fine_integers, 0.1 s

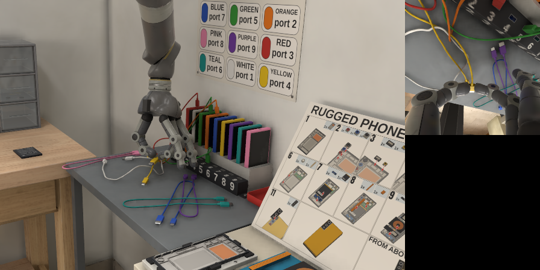R 625 -83 64, -19 -11 -98, 9 -99 10, 7, tips 0 -17 158, 30 95 176, 0 13 161, -30 95 176. Base. Camera -263 -810 473, 80 53 -29, 56 -83 4
62452,-8264,6415,30183,1270,-2903,700,0,-1682,15838,3034,9456,17618,0,1348,16093,-3034,9473,17568,0,0,0

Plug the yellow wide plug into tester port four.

63236,-8524,7807,30425,514,-607,0,0,-494,15103,3034,9435,17626,0,-616,14898,-3034,9515,17566,5,-1,-2
